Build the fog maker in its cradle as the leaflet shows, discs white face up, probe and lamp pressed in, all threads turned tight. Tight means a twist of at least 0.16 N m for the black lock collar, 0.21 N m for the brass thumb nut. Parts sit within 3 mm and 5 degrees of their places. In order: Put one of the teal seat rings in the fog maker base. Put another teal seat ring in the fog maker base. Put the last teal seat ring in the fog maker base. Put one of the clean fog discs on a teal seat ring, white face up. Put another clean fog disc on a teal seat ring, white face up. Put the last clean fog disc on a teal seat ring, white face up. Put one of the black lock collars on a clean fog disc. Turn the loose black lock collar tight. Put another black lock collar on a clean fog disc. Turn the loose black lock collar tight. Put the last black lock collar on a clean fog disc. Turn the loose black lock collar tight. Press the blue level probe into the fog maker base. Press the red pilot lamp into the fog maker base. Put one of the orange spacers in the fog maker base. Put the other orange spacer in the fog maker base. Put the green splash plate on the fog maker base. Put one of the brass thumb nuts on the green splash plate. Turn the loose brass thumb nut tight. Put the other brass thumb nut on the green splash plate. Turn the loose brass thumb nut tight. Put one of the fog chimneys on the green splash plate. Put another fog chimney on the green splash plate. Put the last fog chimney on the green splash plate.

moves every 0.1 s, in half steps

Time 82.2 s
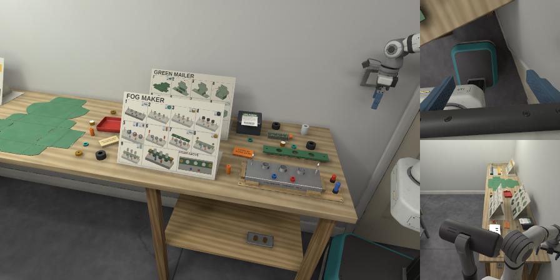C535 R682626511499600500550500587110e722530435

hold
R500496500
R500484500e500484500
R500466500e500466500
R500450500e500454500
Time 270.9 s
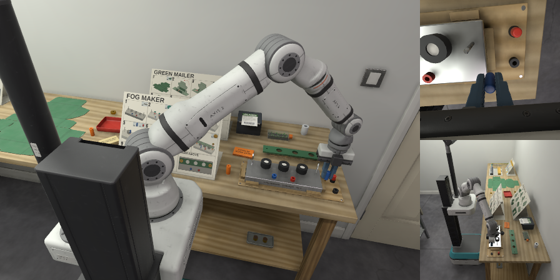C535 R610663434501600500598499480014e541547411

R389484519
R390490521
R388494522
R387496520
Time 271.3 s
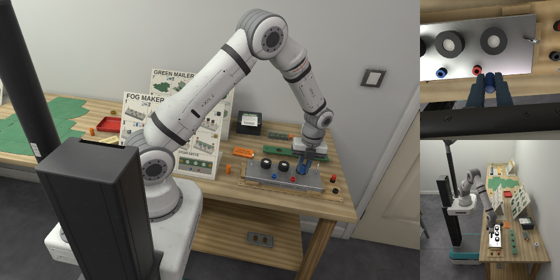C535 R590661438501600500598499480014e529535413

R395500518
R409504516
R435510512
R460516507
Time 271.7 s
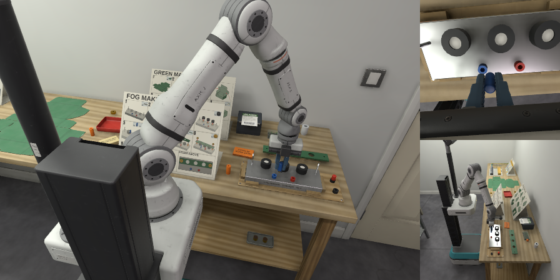C535 R569662442500600500598499480014e520528415

R482514503
R494508500
hold
hold
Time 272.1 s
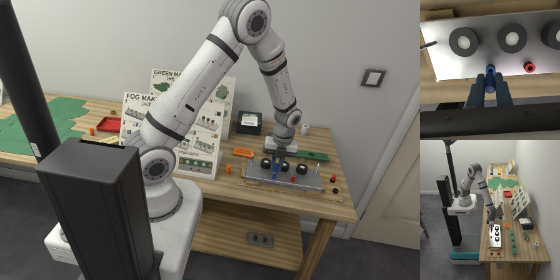C535 R567664442500600500598500480014e520529416

R502508499
R502516499
R502518499
R500514500
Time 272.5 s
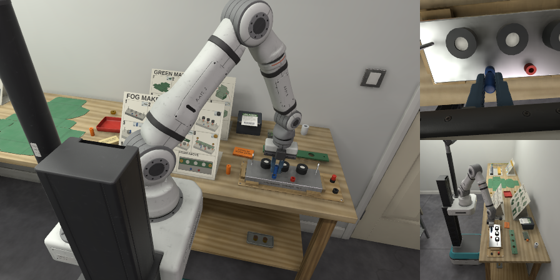C535 R567666442500600500598500480014e522530417

hold
hold
R500500500
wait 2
R500506500
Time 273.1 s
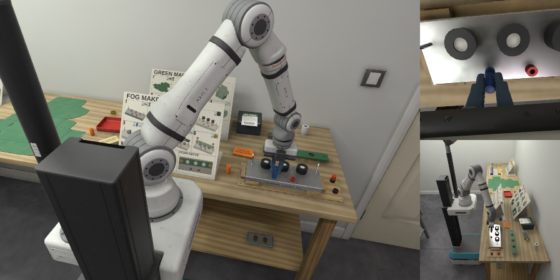C535 R567667442500600500598500480014e522531417

R500512500
R500518500
R500516500
R500516500
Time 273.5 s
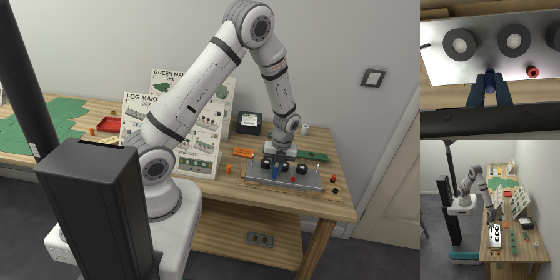C535 R567669442500600500598500480014e523532417

R500516500500500500500
R500510500
R500504500
R500500500
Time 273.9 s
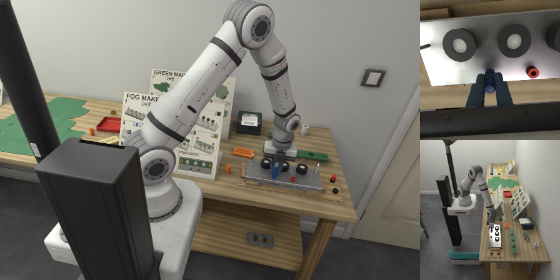C535 R567669442500600500598500480014e523532417

R500496500
R500494500
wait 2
R500496500
R500498500500500500510
hold
R499500498
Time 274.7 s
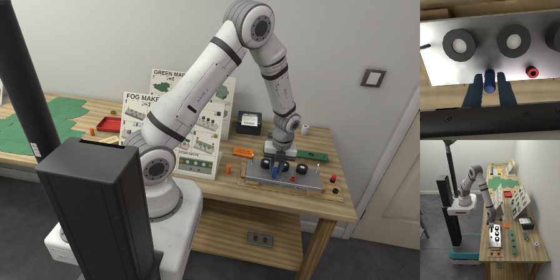C535 R567668442500600500598500480024e523531417

hold
R499500498
R500486500
R500470500
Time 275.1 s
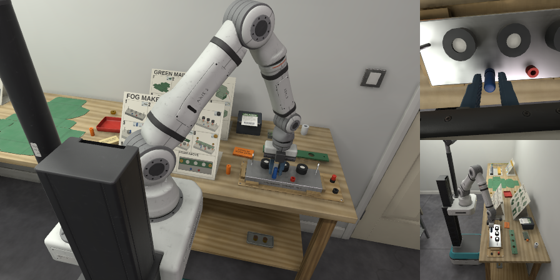C535 R567668442500600500598500480024e523531417

R502450501
R513440501500500500511
R542450500
R573468500
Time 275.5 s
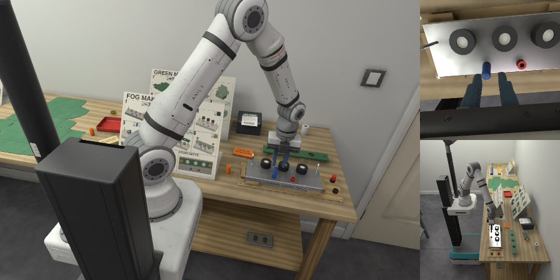C535 R570657442501600500598499480024e519527414

R599484503
R612490505
R618490504
R620490503
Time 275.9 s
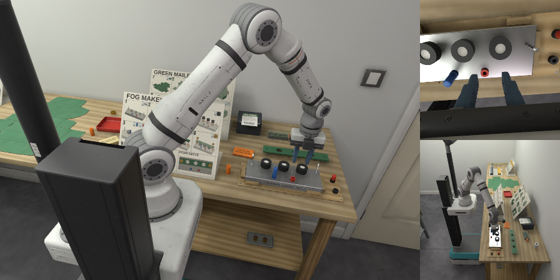C535 R588655443500600500598500480035e528534414

R618492504
R616500504501502498500
R612518505
R604540508
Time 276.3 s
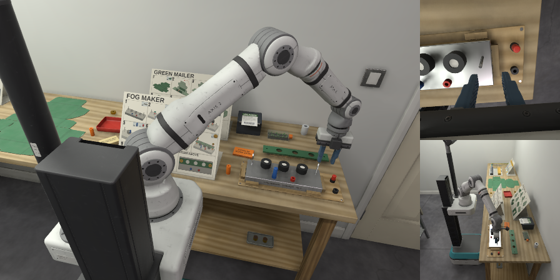C535 R612654444500600500598500480035e541548414

R582558510
R555566511
R529554508
R511536503
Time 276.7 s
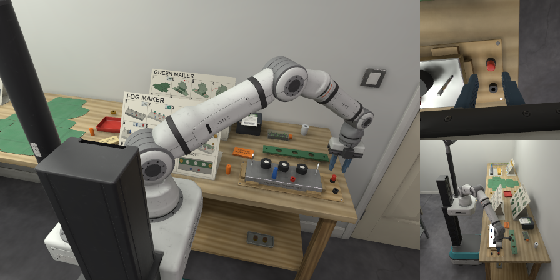C535 R627666446500600500598500479035e550565416

R504516501
R500506500
R500500500500500500500
hold
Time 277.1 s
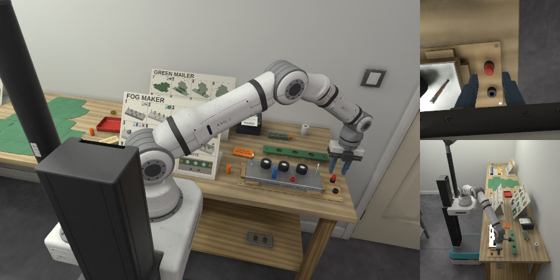C535 R628668446500600500598500479035e551566416

hold
R501510502
R499520504
R500532506
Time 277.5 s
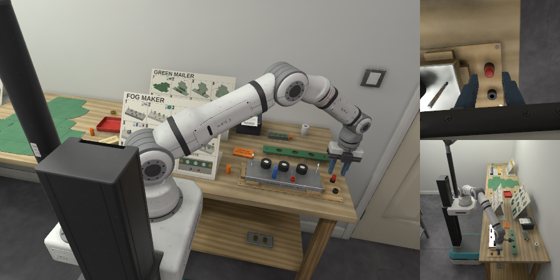C535 R628671446500600500598500479035e551568417

R499536504
R499532502
R500522500
R500510500
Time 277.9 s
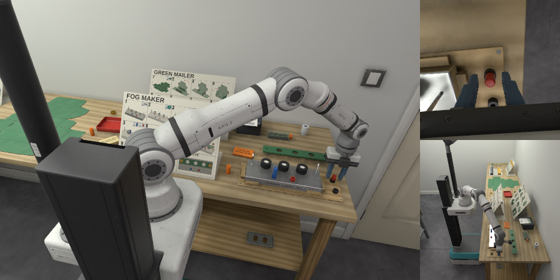C535 R628676447500600500598500479035e552571417

hold
R500500500
hold
hold
R500500500500500500464
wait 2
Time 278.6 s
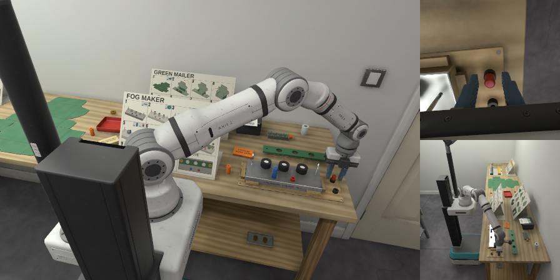C535 R628677447500600500598500479031e552572417

hold
hold
hold
hold
hold
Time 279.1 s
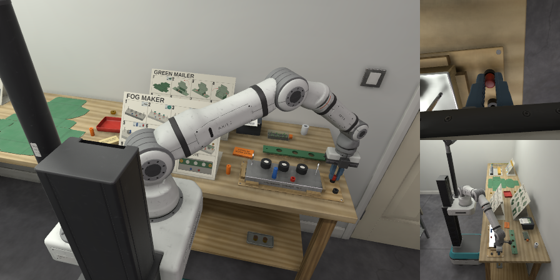C535 R628677447500600500598500479014e552572417

R500492500
R500480500
R492464494
R480456483
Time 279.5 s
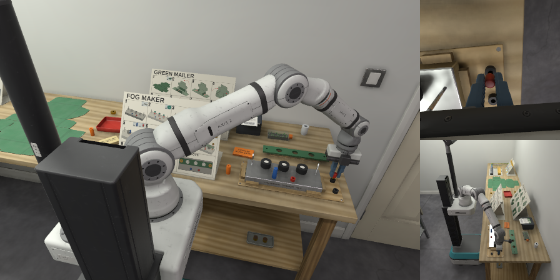C535 R627673446501600500598500479014e551569417

R458454468500498500500
R433456457
R409464460
R397474474
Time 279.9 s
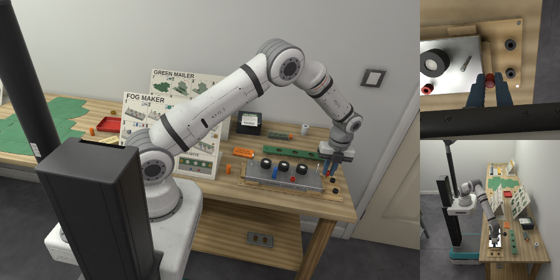C535 R613664438501600501598499480014e544552413

R390484488
R389490499
R395494503
R408498506
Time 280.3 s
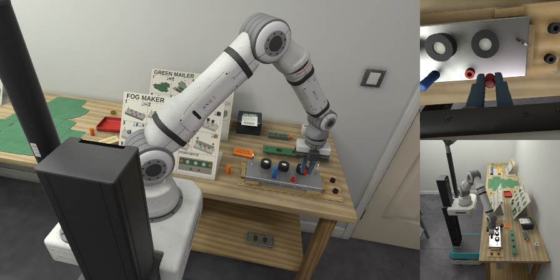C535 R591662438501600500598499480014e533538412

R433504505
R461512503
R484512501
R496508501
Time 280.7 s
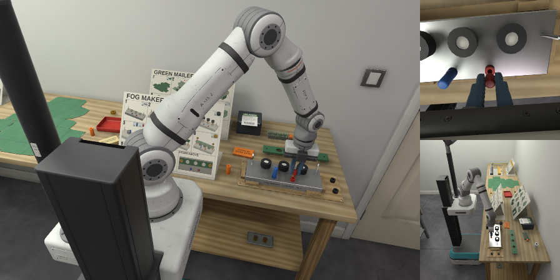C535 R584664438501600500598500480014e529535413

R499502502500502500500
hold
hold
R502506499
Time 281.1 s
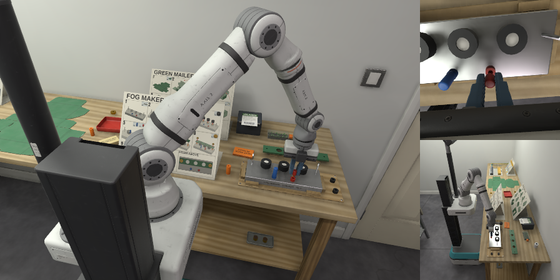C535 R584665439501600500598500479014e529535414

R502512499
R502516499
R500514500
R499508498
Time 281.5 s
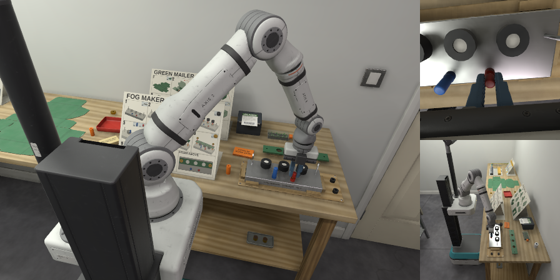C535 R584667439500600500598500479014e530537414

hold
R500500500
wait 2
R500506500
R500512500
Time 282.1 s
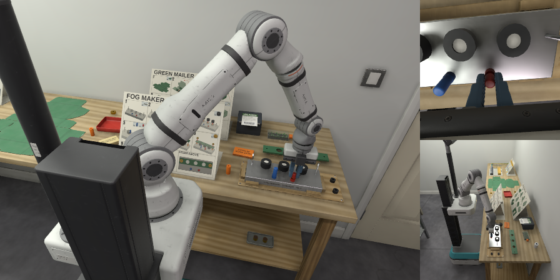C535 R584668439501600500598500479014e531537414

R500516500
R500516500
hold
hold
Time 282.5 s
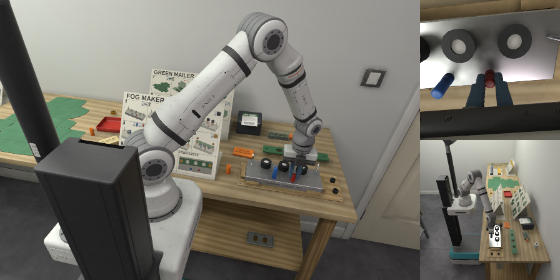C535 R584669439501600500598499479014e532538415

R499508498
R499502498
R499498498
R500494500
hold
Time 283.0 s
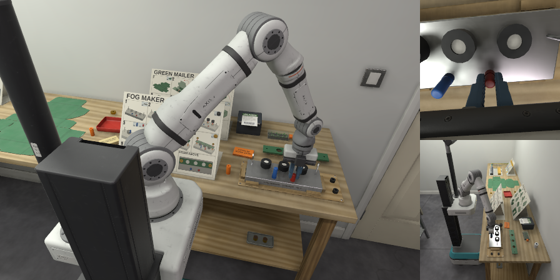C535 R584669439500600500598500479014e531538414

hold
R500496500
R500498500502500499511
R500500500
hold
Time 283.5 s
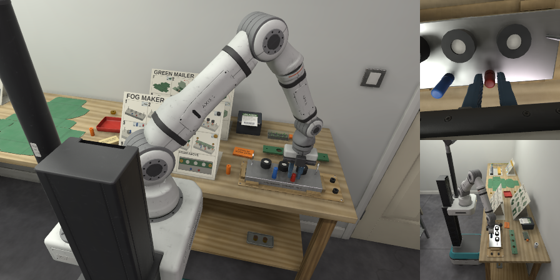C535 R584669439501600501598499479025e531538414

hold
R499498498
R499484498
R498468499
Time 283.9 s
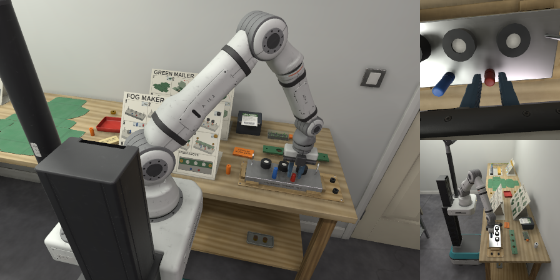C535 R584668439501600501598500479025e531537414

R487452504500506500500
R469444507499514502513
R436450516499534504500
R405462523500554506500
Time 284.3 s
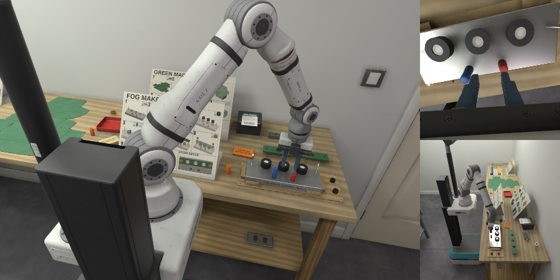C535 R575658441499600501593501464038e523530413

R379484529498574509500
R371500531496588509500
R370518533495598510500
R373526535493600512500
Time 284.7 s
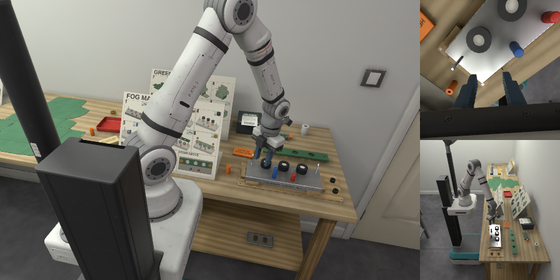C535 R550658447494600501555504417038e512523416

R379532537493592510500
R388532538493580510500
R406528535494562508500
R425524528495546506500
